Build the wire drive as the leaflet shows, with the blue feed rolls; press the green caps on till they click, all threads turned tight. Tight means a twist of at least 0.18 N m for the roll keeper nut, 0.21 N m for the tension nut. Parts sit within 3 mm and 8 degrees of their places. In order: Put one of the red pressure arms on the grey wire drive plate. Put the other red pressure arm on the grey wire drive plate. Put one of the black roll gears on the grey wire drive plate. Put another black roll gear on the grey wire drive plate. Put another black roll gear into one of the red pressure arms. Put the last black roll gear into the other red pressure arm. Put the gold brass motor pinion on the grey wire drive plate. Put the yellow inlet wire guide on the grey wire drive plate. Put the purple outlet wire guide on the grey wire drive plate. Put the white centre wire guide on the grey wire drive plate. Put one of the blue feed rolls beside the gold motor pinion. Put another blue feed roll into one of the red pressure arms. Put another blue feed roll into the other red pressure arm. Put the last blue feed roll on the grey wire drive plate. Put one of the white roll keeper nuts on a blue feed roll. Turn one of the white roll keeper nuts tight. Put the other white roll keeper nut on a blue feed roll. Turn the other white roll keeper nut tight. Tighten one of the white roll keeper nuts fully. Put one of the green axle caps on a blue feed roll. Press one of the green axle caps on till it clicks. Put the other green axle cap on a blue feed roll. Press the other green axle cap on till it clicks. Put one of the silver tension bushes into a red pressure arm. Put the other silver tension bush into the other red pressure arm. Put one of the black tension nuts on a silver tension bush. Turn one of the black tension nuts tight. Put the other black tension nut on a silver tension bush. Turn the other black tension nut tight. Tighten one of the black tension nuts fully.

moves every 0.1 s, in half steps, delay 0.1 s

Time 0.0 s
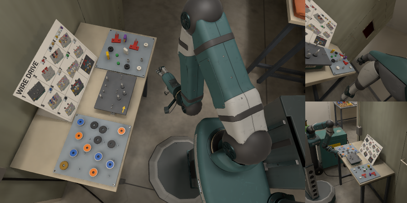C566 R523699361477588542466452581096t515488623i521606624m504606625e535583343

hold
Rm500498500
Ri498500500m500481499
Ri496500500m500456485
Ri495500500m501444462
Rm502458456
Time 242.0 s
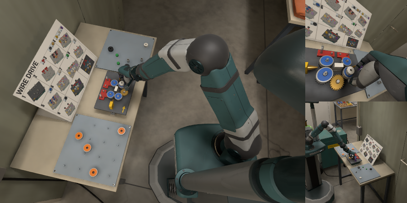C566 R474716370489599492439500579014t516526624i515567625m506543574e538591320

R477500487500496500500i500501500
R474498480500494500500
R469500484501494502500t506506500
R493500472501496502500t506508500
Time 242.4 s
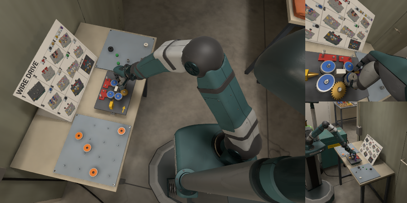C566 R469716369490599491436501577021t512519625i515567625m506543574e536593320

R525500460t504510499
R533498481t501504499
R523500513500504500500t499499500
R527502522499508498500
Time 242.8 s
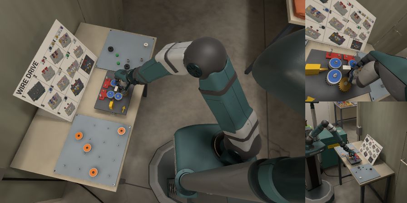C566 R472716364489599492435499576014t517529624i515572626m506543574e537591318

R535500518499508498500i500495499
R511500530500506500500i500492499
R477500541i500491499
R468500520500498500500i500497500
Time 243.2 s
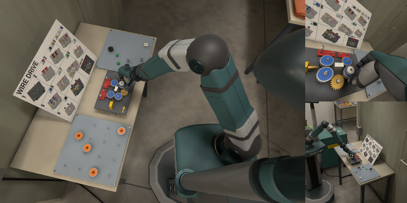C566 R474716370489599492439500579014t515526624i515568625m506543574e538591320

R477500487500494500500i500501500
R474498480500494500500
R469500484500494500500t506506499
R493500472t507508499
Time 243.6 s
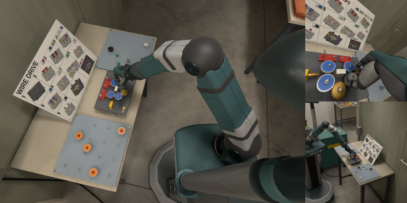C566 R469716369490599491436501577021t512519625i515567625m506543574e536593320

R525500460501498502500t505510499
R533498481501500502500t501503500
R524500514500506500500t499499500
R527502522499508498500t498498500
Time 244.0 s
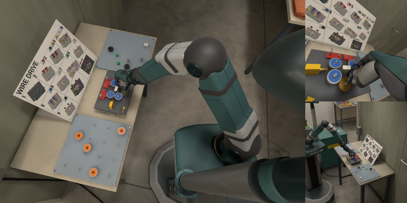C566 R472716364489599492435499576014t517528624i516572626m506543574e537591318

R535500518499506498500t498498500i499495499
R511500530500506500500i499492499
R477500541i500491499
R468500520500498500500i500497500
